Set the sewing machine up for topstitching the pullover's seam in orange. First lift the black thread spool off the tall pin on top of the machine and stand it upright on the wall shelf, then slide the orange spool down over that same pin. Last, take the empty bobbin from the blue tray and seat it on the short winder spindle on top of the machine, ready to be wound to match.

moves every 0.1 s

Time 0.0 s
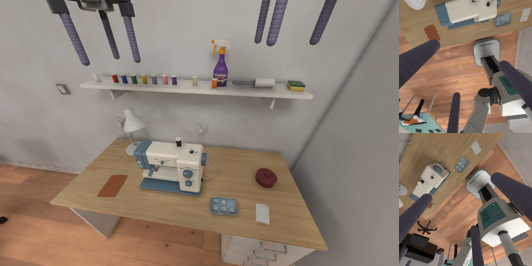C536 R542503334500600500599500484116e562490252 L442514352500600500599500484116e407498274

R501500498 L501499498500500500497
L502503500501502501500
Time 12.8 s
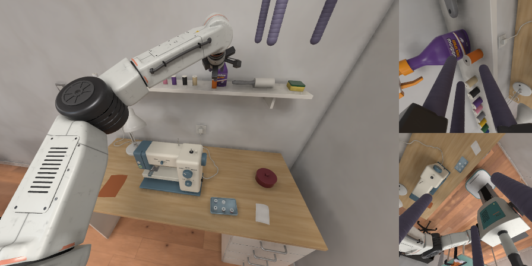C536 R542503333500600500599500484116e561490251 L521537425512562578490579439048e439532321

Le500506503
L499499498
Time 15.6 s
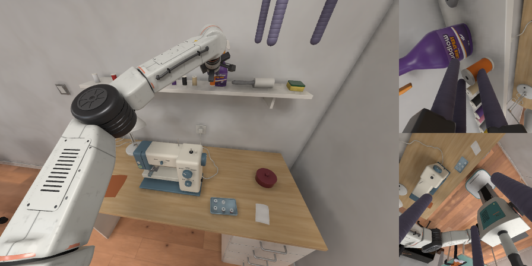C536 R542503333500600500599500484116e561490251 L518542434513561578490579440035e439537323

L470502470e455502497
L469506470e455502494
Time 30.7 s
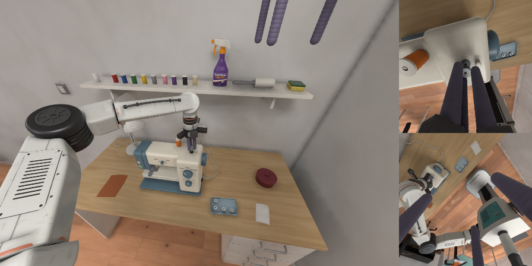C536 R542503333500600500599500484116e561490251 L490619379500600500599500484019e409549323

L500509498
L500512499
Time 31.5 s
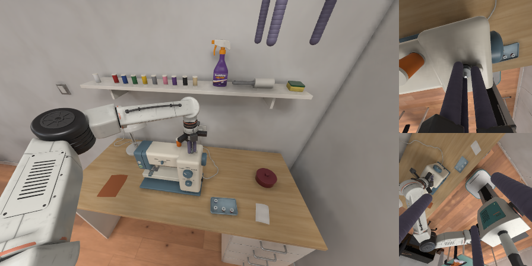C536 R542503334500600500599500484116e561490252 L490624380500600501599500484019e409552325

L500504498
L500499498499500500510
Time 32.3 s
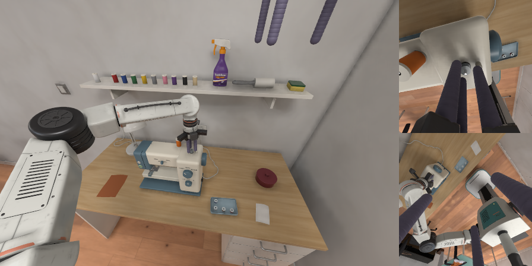C536 R542503333500600500599500484116e561490251 L490621379500600500599500484027e408551324

L500475498
L500470496500500500527
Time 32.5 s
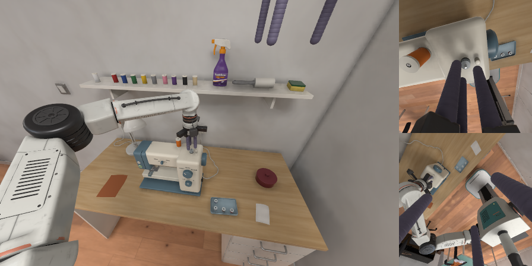C536 R542503333500600500599500484116e561490251 L489615378500600500599500484027e408549323

L499467491e500487495
L499466487500500500540e498487494
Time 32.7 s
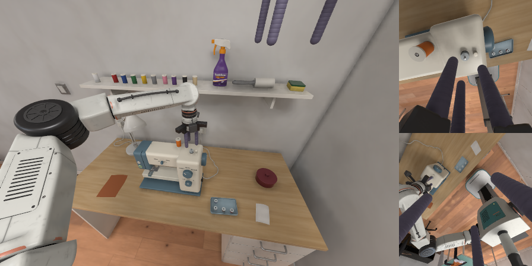C536 R542503333500600500599500484116e561490251 L489608376500600500599500484057e408545321

L499472487e498488494
L499480489500500500503
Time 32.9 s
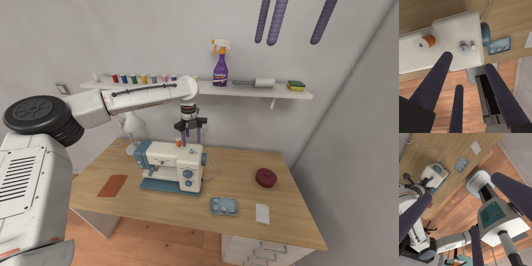C536 R542503333500600500599500484116e561490251 L489603374500600500599500484070e407542320

L499488493
L500493496
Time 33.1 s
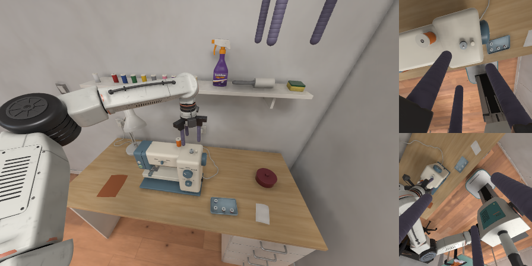C536 R542503333500600500599500484116e561490251 L489600373500600500599500484070e406541319

L500497498
hold
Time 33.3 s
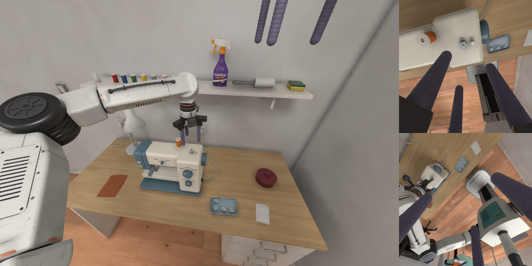C536 R542503333500600500599500484116e561490251 L488600373500600500599500484070e406540318

hold
hold
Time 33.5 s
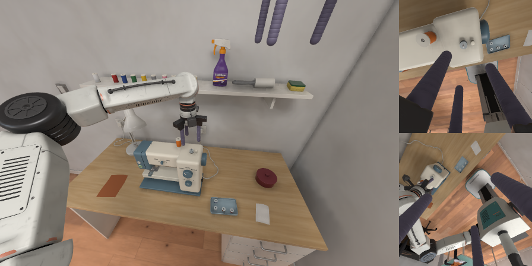C536 R542503333500600500599500484116e561490251 L488600373500600500599500484070e406540318

hold
hold
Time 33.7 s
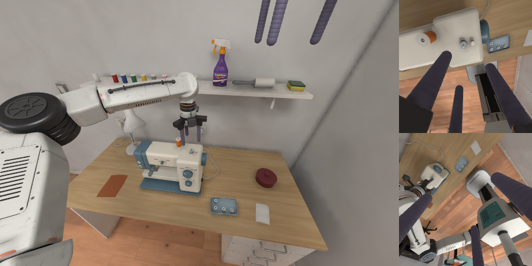C536 R542503333500600500599500484116e561490251 L488600373500600500599500484070e406540318

hold
hold
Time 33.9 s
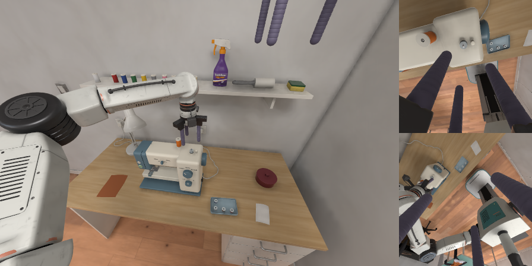C536 R542503333500600500599500484116e561490251 L488600373500600500599500484070e406540318

done
